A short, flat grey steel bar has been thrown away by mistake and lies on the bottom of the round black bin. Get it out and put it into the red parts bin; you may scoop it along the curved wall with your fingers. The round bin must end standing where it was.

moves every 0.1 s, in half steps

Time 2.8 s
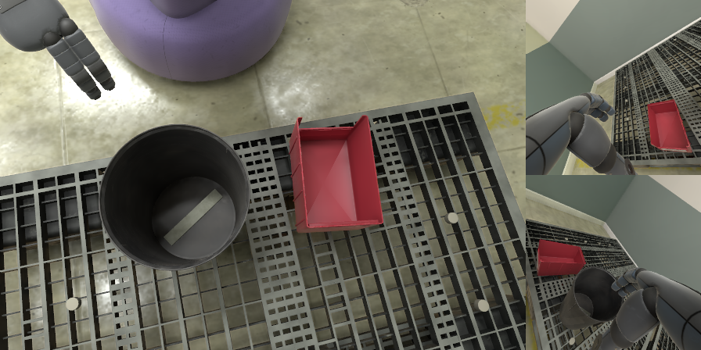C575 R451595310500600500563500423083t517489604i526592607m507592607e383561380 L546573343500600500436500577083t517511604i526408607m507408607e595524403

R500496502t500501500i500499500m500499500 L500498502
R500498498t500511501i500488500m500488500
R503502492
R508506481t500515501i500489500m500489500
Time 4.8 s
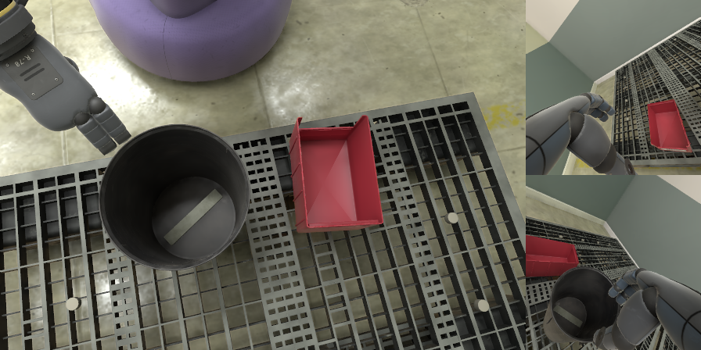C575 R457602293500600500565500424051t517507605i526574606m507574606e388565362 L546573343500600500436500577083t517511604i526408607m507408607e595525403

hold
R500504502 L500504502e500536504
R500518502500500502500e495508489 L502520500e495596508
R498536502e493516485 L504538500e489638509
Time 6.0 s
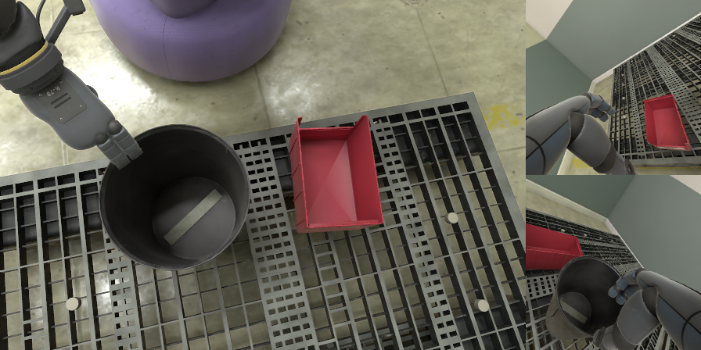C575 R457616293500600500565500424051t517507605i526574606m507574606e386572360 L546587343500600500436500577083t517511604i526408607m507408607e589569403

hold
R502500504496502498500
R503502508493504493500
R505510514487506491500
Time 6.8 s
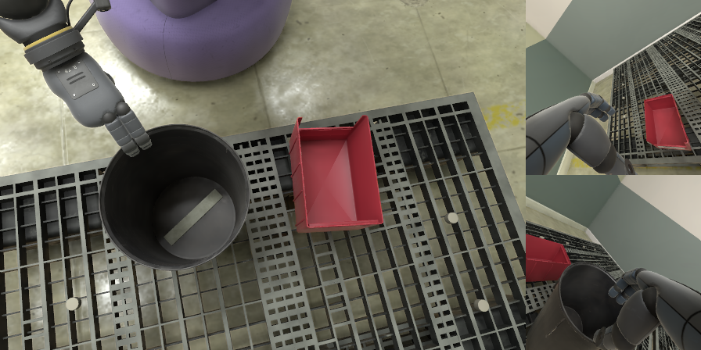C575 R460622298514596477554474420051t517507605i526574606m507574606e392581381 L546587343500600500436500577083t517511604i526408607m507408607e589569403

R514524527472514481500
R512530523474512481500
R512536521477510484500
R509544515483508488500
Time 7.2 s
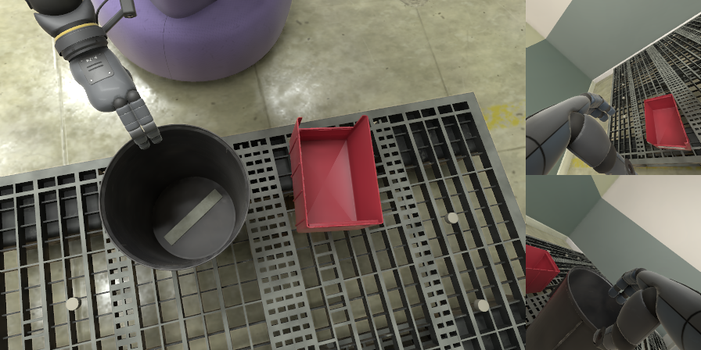C575 R462630302522588459542453422051t517507605i526574606m507574606e404585399 L546587343500600500436500577083t517511604i526408607m507408607e589569403

R507552509489504493500t500507500i500494500m500494500
R506554501492500495500t500512500i500488500m500488500
R504552498496500498500t500506500i500495500m500495500
R502544496t500504500i500495500m500495500
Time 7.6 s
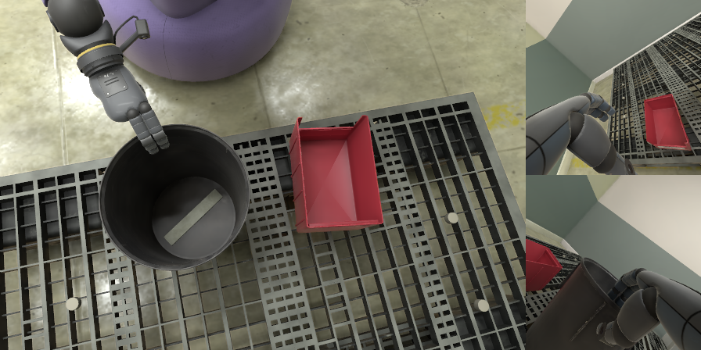C575 R463642302524586454540448424035t517515606i526566606m507566606e409588400 L546587343500600500436500577083t517511604i526408607m507408607e589569403

R504534496t500503500i500495500m500495500
R502522498i500495500m500495500
R500512500t500503500i500495500m500495500
Rt500504500i500495500m500495500
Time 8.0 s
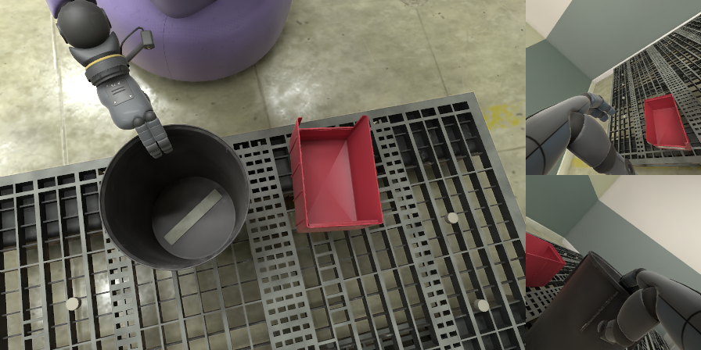C575 R464646302524586454540448424027t517518606i526560606m507560606e411590398 L546587343500600500436500577083t517511604i526408607m507408607e589569403

R500498500t500504500i500495500m500495500
Rt500504500i500495500m500495500
Rt500504500i500495500m500495500
Rt500504500i500495500m500495500
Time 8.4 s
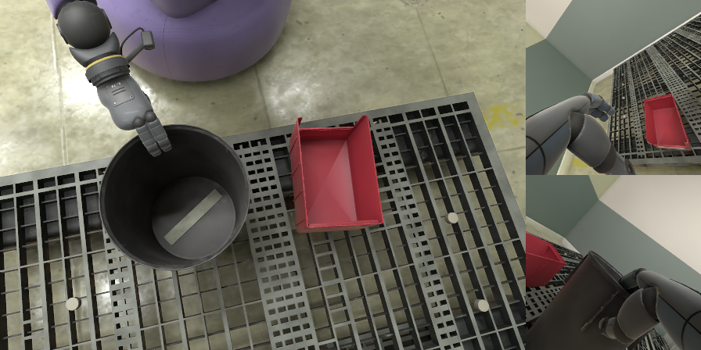C575 R464646302524586454540448424016t517523606i526554606m507554606e411590398 L546587343500600500436500577083t517511604i526408607m507408607e589569403

Rt500504500i500495500m500495500
Rt500505500i500495500m500495500
Rt500505500i500495500m500495500
Rt500503500i500495500m500495500
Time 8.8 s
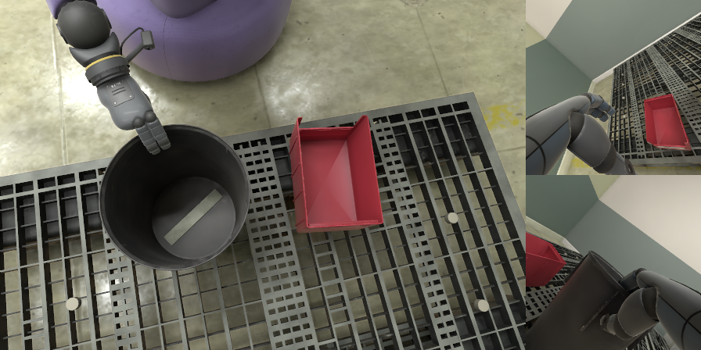C575 R464646302524586455540449424006t517527606i526548607m507548607e411590398 L546587343500600500436500577083t517511604i526408607m507408607e589569403

Rt500501500i500497500m500497500
Rt501512496i500494497m500497498
Rt502522491i500488493m500494496
Rt503529486i500483489m500491495
Rt503527487
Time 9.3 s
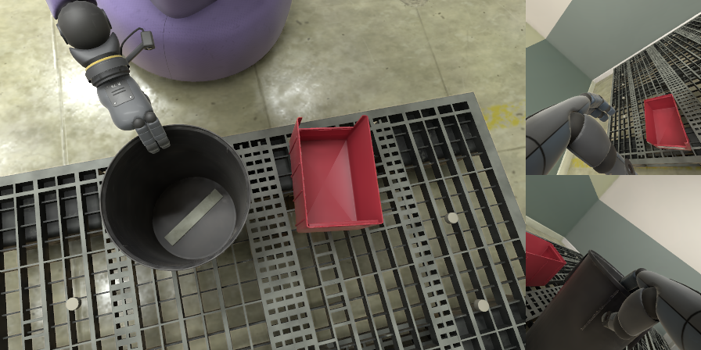C575 R463647302524586455540449424000t517530605i526546606m507546606e411590398 L546587343500600500436500577083t517511604i526408607m507408607e589569403

Ri500482489m500490495
hold
R500494500
hold
R500494500
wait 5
R500496502498500500500
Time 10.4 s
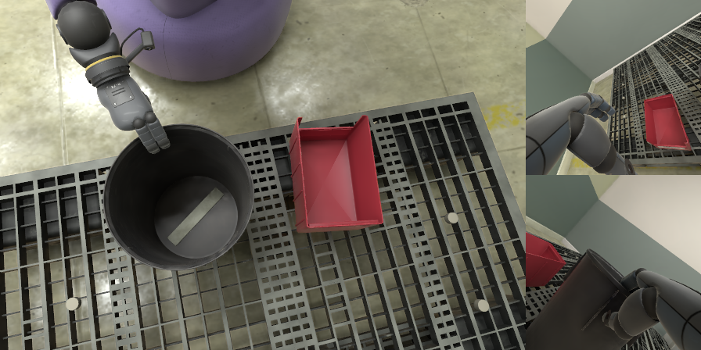C575 R464646301524586455540449424000t517531605i526546606m507546606e411590397 L546587343500600500436500577083t517511604i526408607m507408607e589569403

hold
R500496500e495500493
Re493500491
R498494500
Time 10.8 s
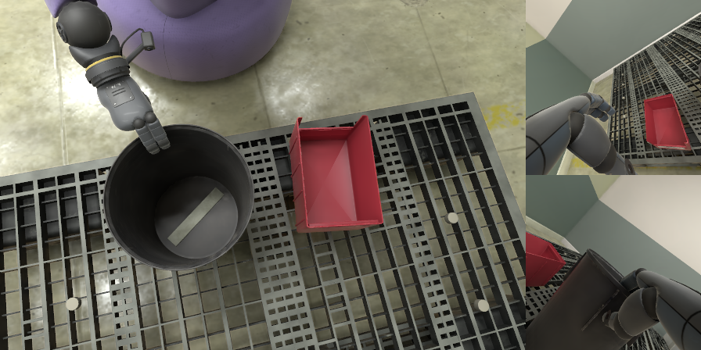C575 R464646301524586455540449424000t517531605i526546606m507546606e411590397 L546587343500600500436500577083t517511604i526408607m507408607e589569403

hold
R500492502498502498500
R500488502
R500482500496498500500
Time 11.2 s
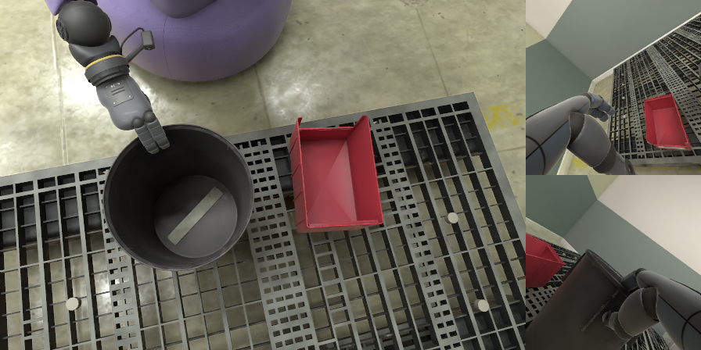C575 R464646302525585454539448424000t516531605i526546606m507546606e411590397 L546587343500600500436500577083t517511604i526408607m507408607e589569403

R502476500496496502500
R506466501496492504500e470488481
R508460499499488506500
R513458495503484510500
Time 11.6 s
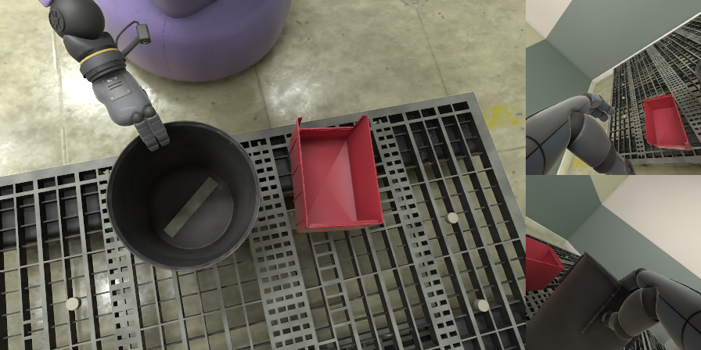C575 R465640301524586455546449427001t516530605i526546606m507546606e403587393 L546587343500600500436500577083t517511604i526408607m507408607e589569403

R519460494506480517500
R520462496508476521500t504525489i500481488m500489494
R520464496510474521500
R523464494512474521500
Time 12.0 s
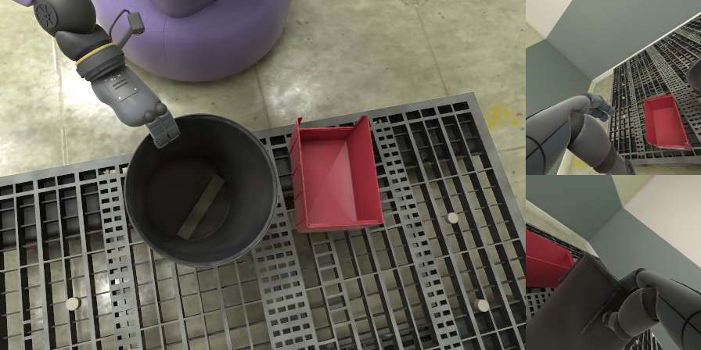C575 R470633300518592466564463433000t516531605i526546606m507546606e389577371 L546587343500600500436500577083t517511604i526408607m507408607e589569403

R525466494512474523500
R523466494512472523500
R523464494510472523500
R520466496510472521500
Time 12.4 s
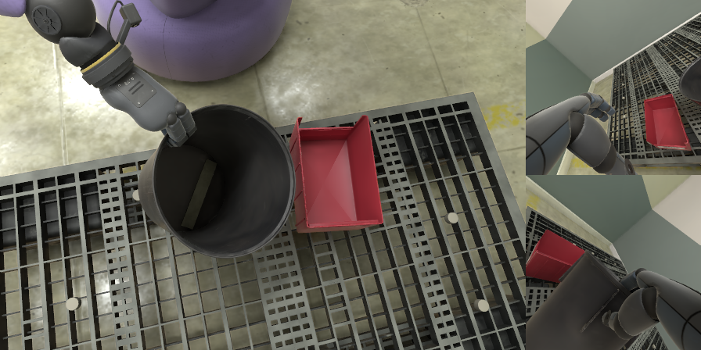C575 R475627299507597478582482445000t517531605i526546606m507546606e386563342 L546587343500600500436500577083t517511604i526408607m507408607e589569403

R516472501508472517500
R507476509507470515500
R501482516503470510500
R494486522501468506500
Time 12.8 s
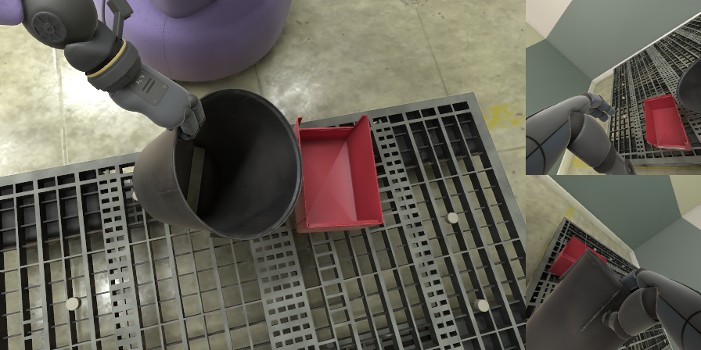C575 R477624301499599485593495464000t517531605i526546606m507546606e389550327 L546587343500600500436500577083t517511604i526408607m507408607e589569403

R486490525500466502500
R480496524500468496500
R472504521501468492500
R472504516503474490500
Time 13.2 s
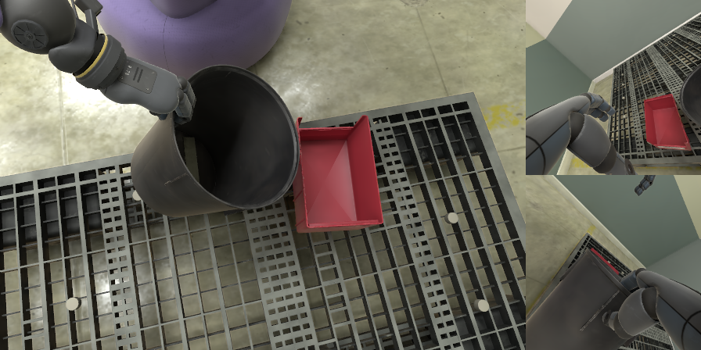C575 R473624305504599486599494488000t517531605i526546606m507546606e389538322 L546587343500600500436500577083t517511604i526408607m507408607e589569403

R477502510503482492500
R481502506503488492500
R484500499499494490500
R487498493497496490500
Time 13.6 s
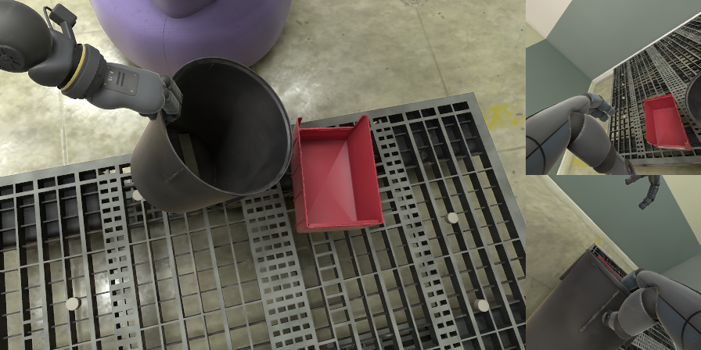C575 R470626306511599488599488497000t517531605i526546606m507546606e390534320 L546587343500600500436500577083t517511604i526408607m507408607e589569403

R484498501499494490500
R472506503505488488500
R456516500508482483500
R444524493510478475500
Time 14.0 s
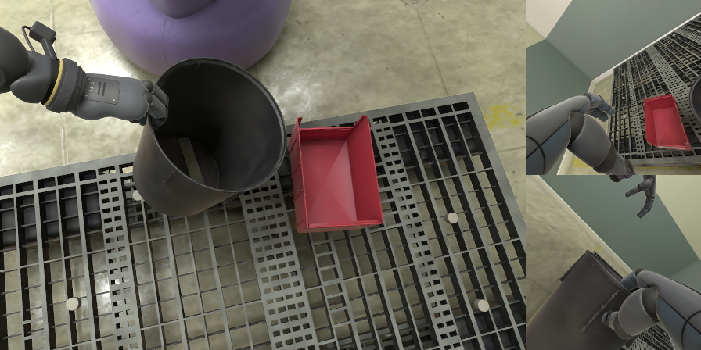C575 R464629305521597493598479506000t517531605i526546606m507546606e390534320 L546587343500600500436500577083t517511604i526408607m507408607e589569403

R441526488511478471500e497550516
R443526489511478469500
R447526487511478469500
R449530489511478473500
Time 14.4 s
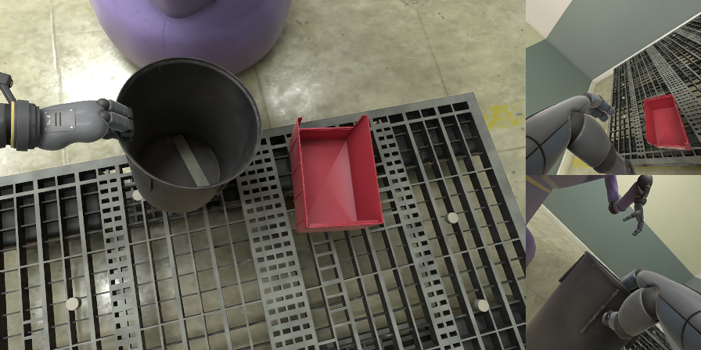C575 R452636301541591505589458518000t516531605i526546606m507546606e389546324 L546587343500600500436500577083t517511604i526408607m507408607e589569403

R457528490508482477500
R467524493508486483500
R478522496505490488500t505525489m500488493
R488518499503492494500
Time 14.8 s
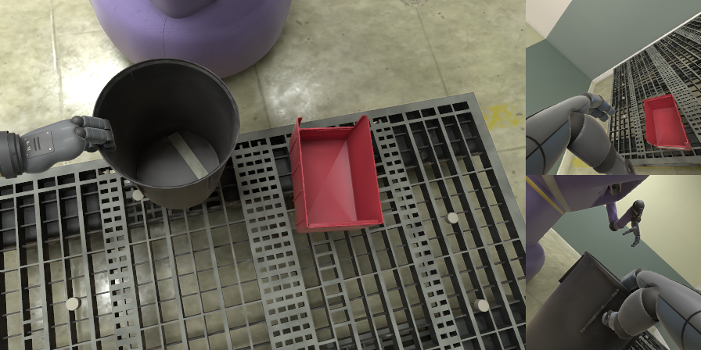C575 R444642299551585515581447525000t516531605i526546606m507546606e394561327 L546587343500600500436500577083t517511604i526408607m507408607e589569403

R496514502500496500500
R500512502500500504500t503515494i500488493m500493496
R500508502t500503499i500498499m500499499
Rt500498500i500502500m500502500
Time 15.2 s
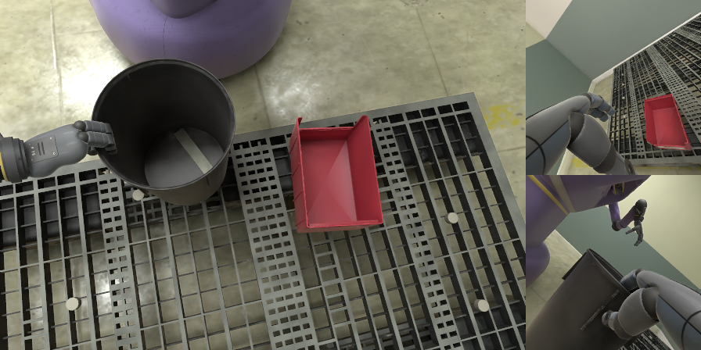C575 R443646299550585516581448526001t517530605i526547606m507547606e397564327 L546587343500600500436500577083t517511604i526408607m507408607e589569403

Rt500496500i500504500m500504500
R500498502t500492500i500509500m500509500
Rt500478500i500521499m500518499
Rt500483501i500519500m500514500
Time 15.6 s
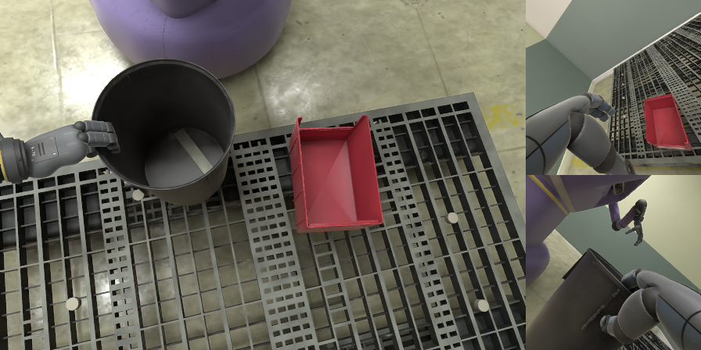C575 R443646299550585516581448526020t517522605i526557606m507557606e397565327 L546587343500600500436500577083t517511604i526408607m507408607e589569403

Rt500489500i500513500m500512500
Rt500498500i500505500
hold
hold
R500498502
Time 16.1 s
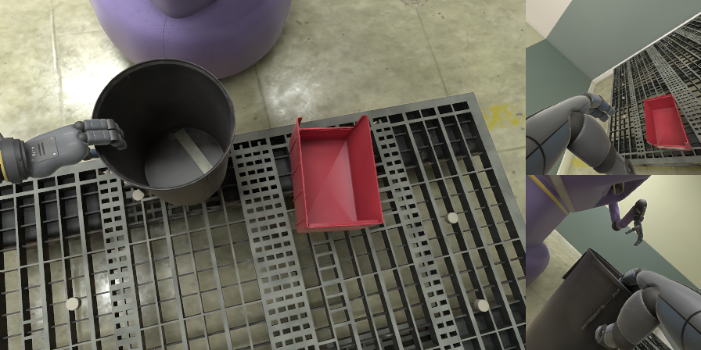C575 R443646299550585516581448526042t516511605i526569606m507569606e397565327 L546587343500600500436500577083t517511604i526408607m507408607e589569403

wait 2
R500496502
hold
R500496502498500502500
R500492502496500502500
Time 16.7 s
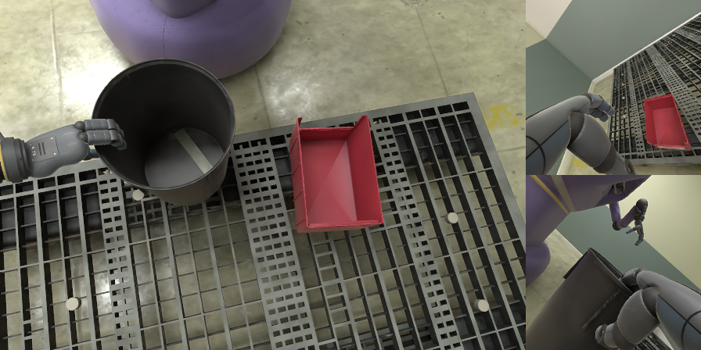C575 R443646299549586515582449527042t516511605i526569606m507569606e397565327 L546587343500600500436500577083t517511604i526408607m507408607e589569403

R500486502492500501500
R498478504486502505500
R498472504477502510500
R498462504473502514500
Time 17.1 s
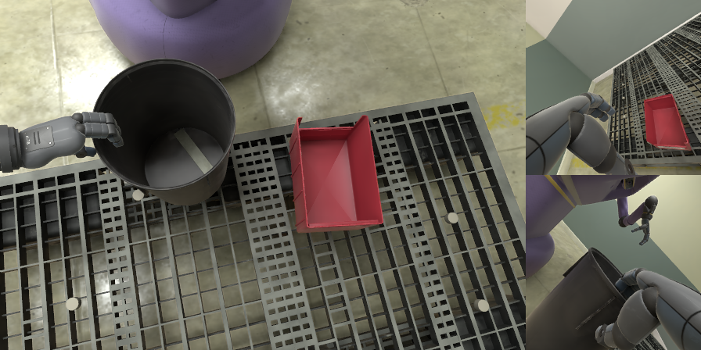C575 R443642299545589503584457532042t516511605i526569606m507569606e391556327 L546587343500600500436500577083t517511604i526408607m507408607e589569403

R498458504470502515500
R500456504470500519500
R501456506472498523500
R503458506473496528500
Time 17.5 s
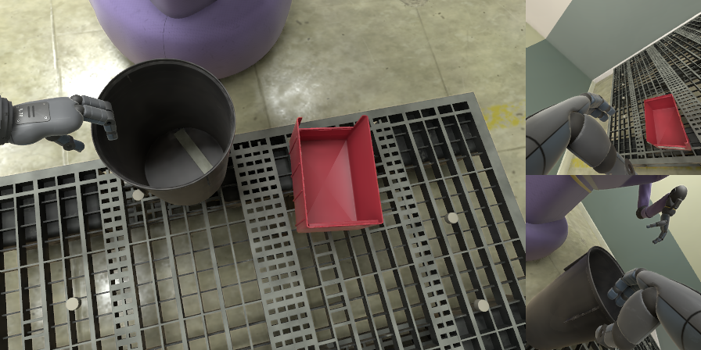C575 R443634300530594484589478540042t516511605i526569606m507569606e389535321 L546587343500600500436500577083t517511604i526408607m507408607e589569403

R507462507475496528500
R515466509475498528500
R525470514477500528500
R539476518481500530500
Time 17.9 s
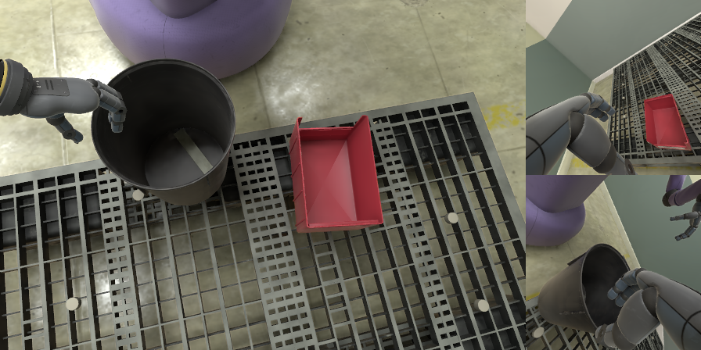C575 R447628301509594468590505542042t516511605i526569606m507569606e393520316 L546587343500600500436500577083t517511604i526408607m507408607e589569403

R548482519483500531500
R545488516490502525500
R535492513498502518500
R531496513503500514500
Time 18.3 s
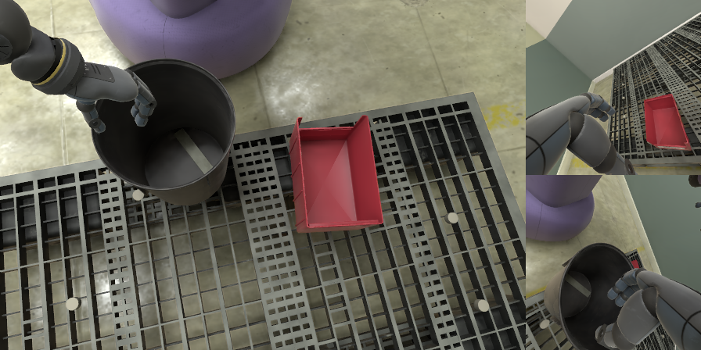C575 R457627304493593463588523542042t516511605i526569606m507569606e398519312 L546587343500600500436500577083t517511604i526408607m507408607e589569403

R531496513503498514500
R535498511511496515500
R545504512521494514500
R547506512525492512500
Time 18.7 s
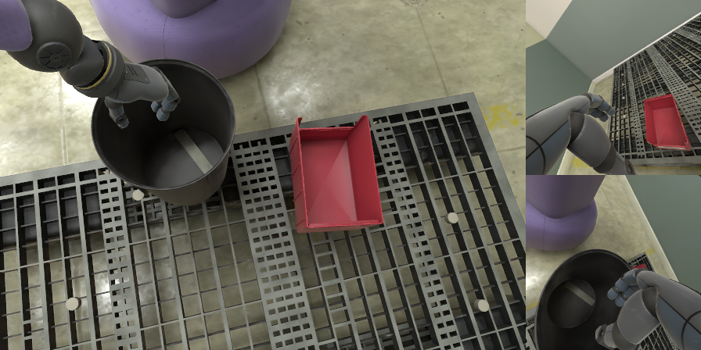C575 R466629308484595473583527548042t517511605i526569606m507569606e415516302 L546587343500600500436500577083t517511604i526408607m507408607e589569403

R537506510525492508500
R526502504522494504500
R514500501514496501500
R506498501508496501500
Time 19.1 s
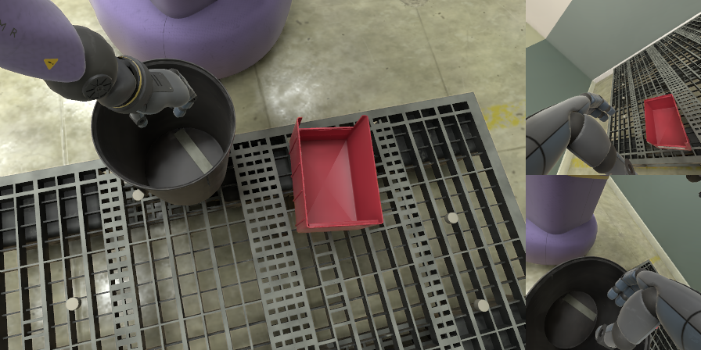C575 R471630309482597486580523555042t517511605i526569606m507569606e439511296 L546587343500600500436500577083t517511604i526408607m507408607e589569403

R502496502
hold
hold
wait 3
R498498502
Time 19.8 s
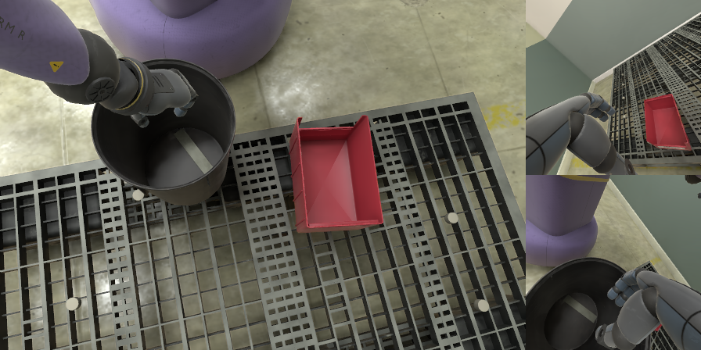C575 R471630310482597487580522556042t516511605i526569606m507569606e442511296 L546587343500600500436500577083t517511604i526408607m507408607e589569403

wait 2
R500498502
R500498500
R498496496498502500500
R495494489494502499500
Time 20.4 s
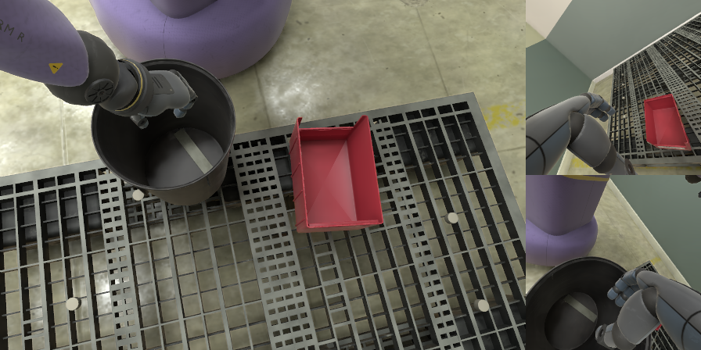C575 R471630309482597487580522555042t517511605i526569606m507569606e441511296 L546587343500600500436500577083t517511604i526408607m507408607e589569403

R494492483492504499500
R490490477490504501500
R487490469486506501500
R483488464482508500500
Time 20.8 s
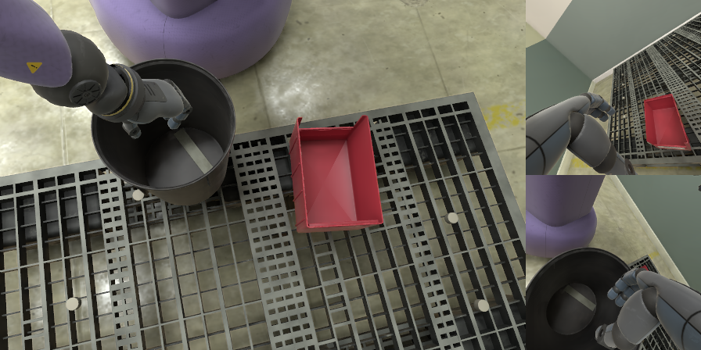C575 R469629303481596480582527551042t516511605i526569606m507569606e435510297 L546587343500600500436500577083t517511604i526408607m507408607e589569403

R480486460482508500500
R476484458482510502500
R472484455480512504500e446506515
R468482459480512504500e434512520
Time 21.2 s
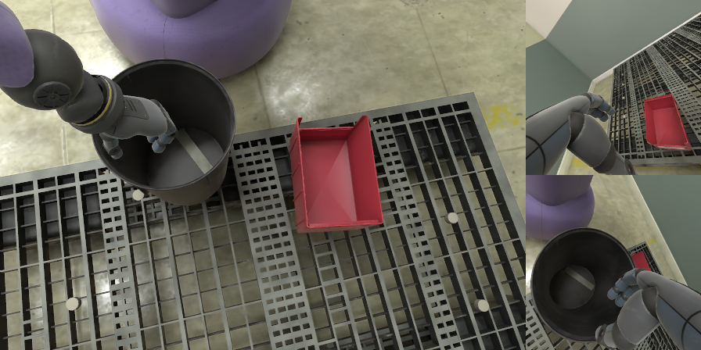C575 R463626293478592468585534540042t516511605i526569606m507569606e423510300 L546587343500600500436500577083t517511604i526408607m507408607e589569404

R466482461482512504500e438514522
R463484464483514506500e437518524
R461484470485514507500e435526530
R460490480489514509500e433538534
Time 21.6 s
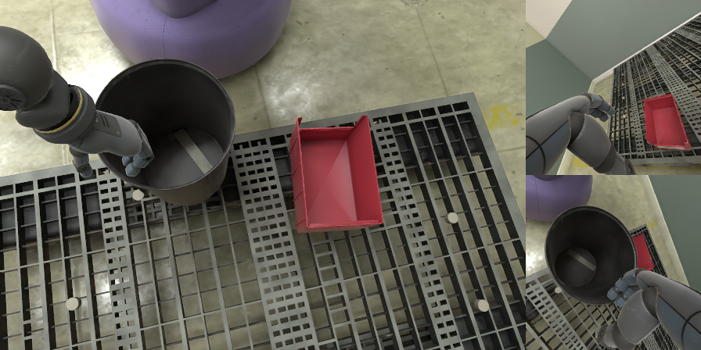C575 R455624284471586459587542526042t517511605i526569606m507569606e408514306 L546587343500600500436500577083t517511604i526408607m507408607e589569403

R463488485491514509500e436540536
R466494495493512507500e444548537
R470496503497512508500e450554540
R475500512503510506500e456562540
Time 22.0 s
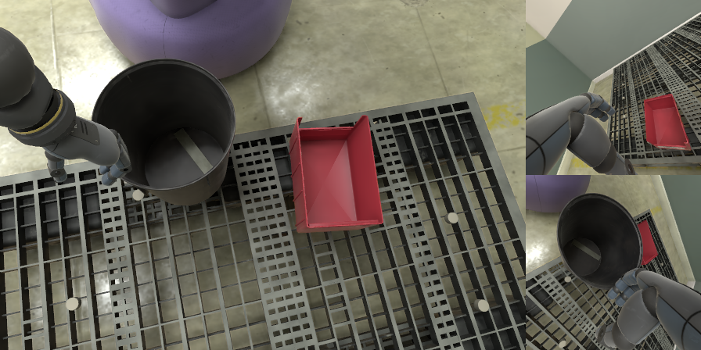C575 R448623282461582458586548516042t517511605i526569606m507569606e394525315 L546587343500600500436500577083t517511604i526408607m507408607e589569404

R482502518506508505500e464566541
R491504527510504505500e472570542
R501504532512500503500e480574540
R511504535514498499500e488580541
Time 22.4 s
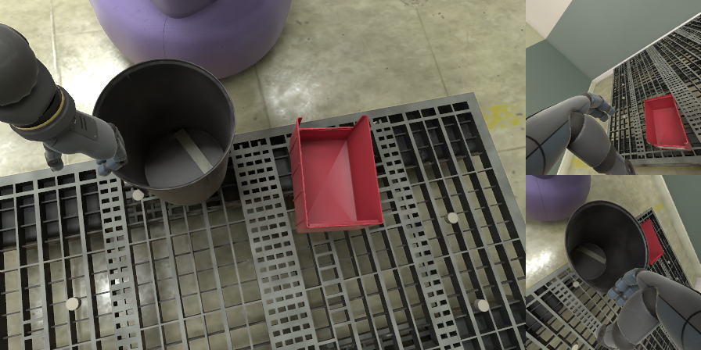C575 R445624286457584465585550516042t516511605i526569606m507569606e388540324 L546587343500600500436500577083t517511604i526408607m507408607e589568404

R518508540516496498500e496586540
R529506539516492496500e507584535
R536504540517490494500e517582532
R540500540517488492500e523578528
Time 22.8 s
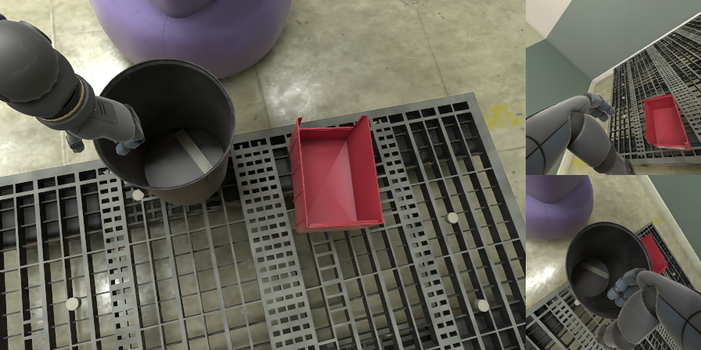C575 R451627295461589474585545526042t517511605i526569606m507569606e388557332 L546587343500600500436500577083t517511604i526408607m507408607e589569403

R543498538517486492500e528572525
R543496536517484492500e532566519
R543494534515484489500e535558517
R541494532513484489500e535552515
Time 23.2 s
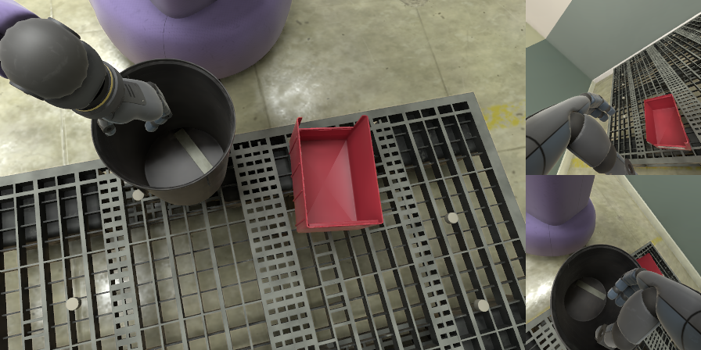C575 R460627303470594482584535541042t516511605i526569606m507569606e394571337 L546587343500600500436500577083t517511604i526408607m507408607e589569403

R538490528511486491500e535546513
R534490523509486493500e533540509
R530490519507488493500e529532507
R525492516505490492500e526526506
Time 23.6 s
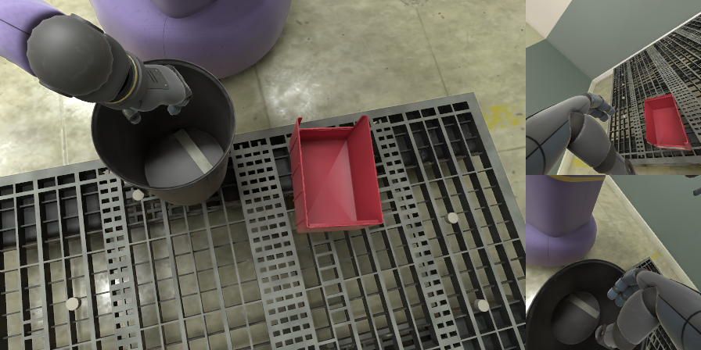C575 R468626308478597486582526552042t516511605i526569606m507569606e401579340 L546587343500600500436500577083t517511604i526408607m507408607e589569403

R517492514505492494500e520520504
R511492509502494496500e516512501
R506494505
R502496502500500500500
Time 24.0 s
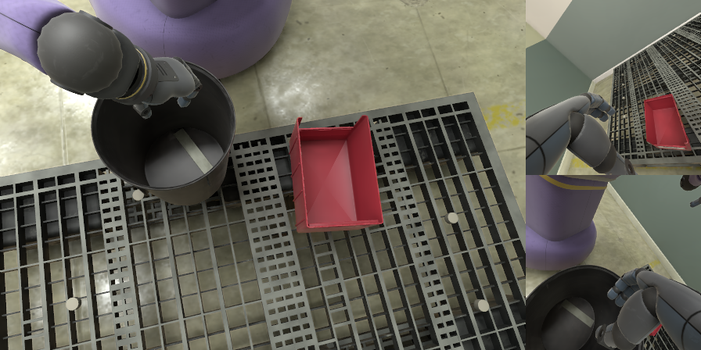C575 R471625310482597487580523556042t517511605i526569606m507569606e403582341 L546587343500600500436500577083t517511604i526408607m507408607e589568404

hold
hold
hold
R500508502
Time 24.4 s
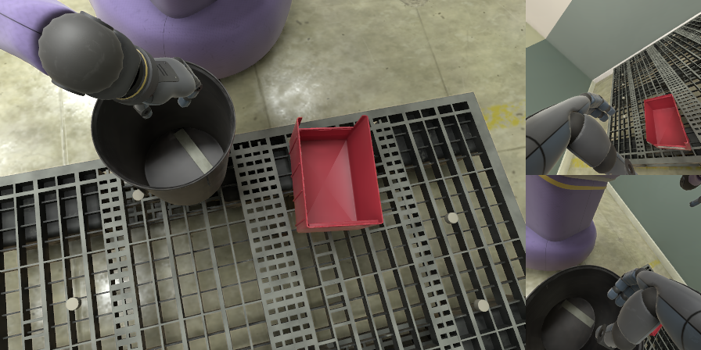C575 R471625309482597487580523556042t516511605i526569606m507569606e403582341 L546587343500600500436500577083t517511604i526408607m507408607e589569404

R500524504
R502546504
R504564504502498498500
R506582505
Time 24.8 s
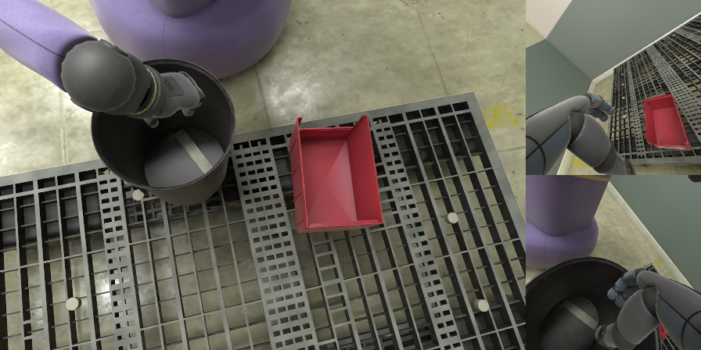C575 R471637310482598488580521556042t516511605i526569606m507569606e405584343 L546587343500600500436500577083t517511604i526408607m507408607e589569404

R508596505500498498500
R507602507500498498500e538534520
R508600505
R508598505500500496500
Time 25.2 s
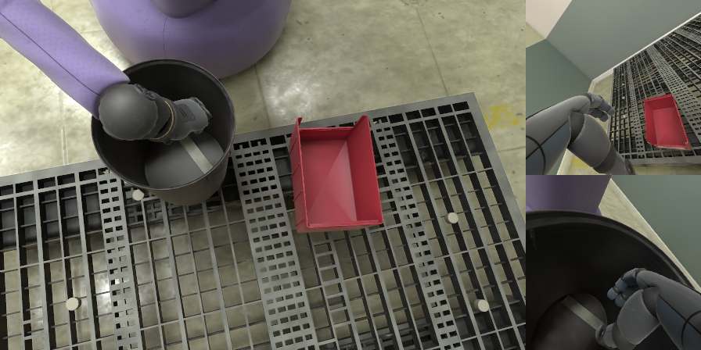C575 R472660311483598489580520557042t516511605i526569606m507569606e412591347 L546587343500600500436500577083t517511604i526408607m507408607e589569403

R508596505500498496500
R507592507503498494500
R508586505505498492500
R507580507505500492500
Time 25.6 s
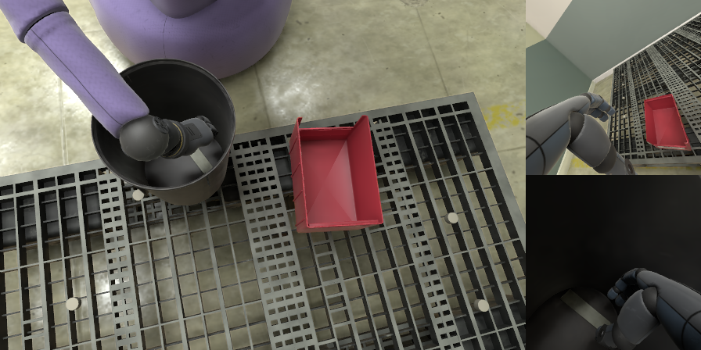C575 R474681311488599492580515558042t516511605i526569606m507569606e423595347 L546587343500600500436500577083t517511604i526408607m507408607e589569403

R508572505505500492500
R506562505507500491500
R506550505507500491500
R504538504505500492500
